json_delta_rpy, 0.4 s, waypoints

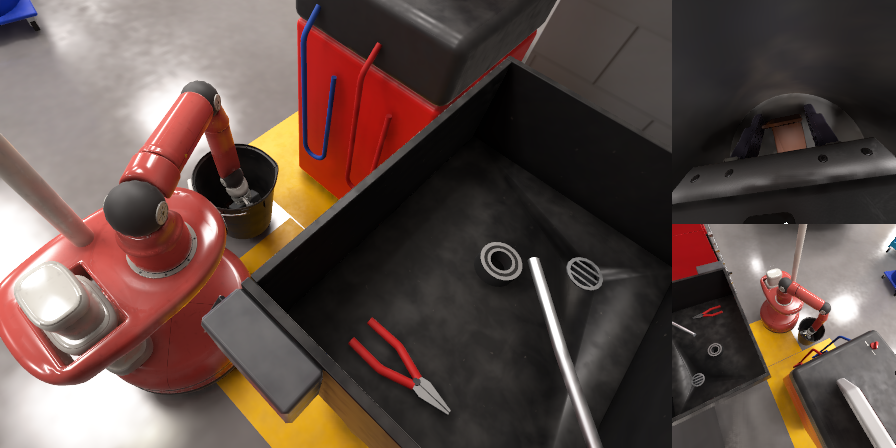R 397 109 26, 0 -41 -91, -100 0 0, 56. Camera -9 -565 1331, 41 30 -86, 68 -73 7

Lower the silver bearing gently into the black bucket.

{"arm": {"position": {"x": 0.1, "y": -0.1, "z": 8.0}, "rotation": {"roll": -0.4, "pitch": 0.0, "yaw": 0.1}, "grip": 0.52}}
